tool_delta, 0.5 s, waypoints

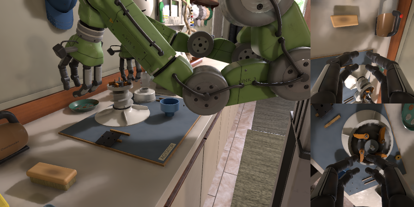R -113 211 856, 0 100 0, -56 0 83, 17, tips 18 -16 146, 18 16 147, -18 15 146, -18 -14 146. L -219 150 533, -42 88 21, -78 -47 41, 16, tips 19 16 146, 18 -16 146, -18 -16 146, -18 16 146. Base. Camera 1299, -1 36 93, 100 3 0

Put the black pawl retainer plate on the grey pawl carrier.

R501500481500500500501t500500500i500501500m500502500r500499500 L500500500500500500501t500499500i500500500m500500500r500500500 B500500500
